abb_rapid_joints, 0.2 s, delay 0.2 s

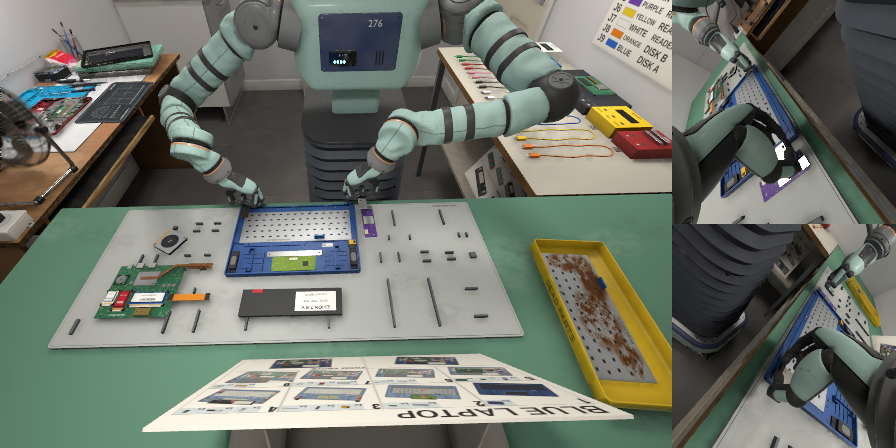R joints 10 56 -10 117 110 -100 -25, 347 -289 22, -1 -15 -99, 4 99 -15, 8, tips 14 24 91, 15 53 92, 6 37 55. L joints 75 42 -84 119 80 -60 27, 342 2 40, -1 15 -99, -9 99 15, 8, tips 15 -24 90, 15 -53 92, 5 -37 57. Torso joints 242. Base. Camera 928 -59 581, -68 -1 -73, 1 100 -1
T_ROB_R: MoveAbsJ [9.6,55.5,-9.9,117.3,110.2,-100.4,-25.1], vmax, fine, tool0;
T_ROB_R: g_MoveTo 8.0;
T_ROB_R: Set_thumb [14.5,24.1,90.7];
T_ROB_R: Set_index [14.7,52.5,92.1];
T_ROB_R: Set_middle [5.6,36.8,55.0];
T_ROB_L: MoveAbsJ [74.5,42.2,-84.0,118.7,79.7,-59.7,27.2], vmax, fine, tool0;
T_ROB_L: g_MoveTo 7.9;
T_ROB_L: Set_thumb [14.6,-24.2,90.4];
T_ROB_L: Set_index [14.7,-52.7,91.7];
T_ROB_L: Set_middle [5.4,-36.7,56.8];
Set_torso [241.8];
Set_base [0.0,0.0,0.0];

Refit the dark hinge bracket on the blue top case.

T_ROB_R: g_MoveTo 0.0;
T_ROB_R: Set_thumb [15.3,27.5,89.2];
T_ROB_R: Set_index [15.0,48.7,90.6];
T_ROB_R: Set_middle [5.5,36.8,55.6];
T_ROB_L: MoveAbsJ [73.6,35.4,-84.6,113.4,76.7,-59.7,29.5], vmax, fine, tool0;
T_ROB_L: g_MoveTo 0.0;
T_ROB_L: Set_thumb [14.6,-26.7,89.4];
T_ROB_L: Set_index [15.7,-48.7,89.7];
T_ROB_L: Set_middle [5.4,-36.7,56.5];
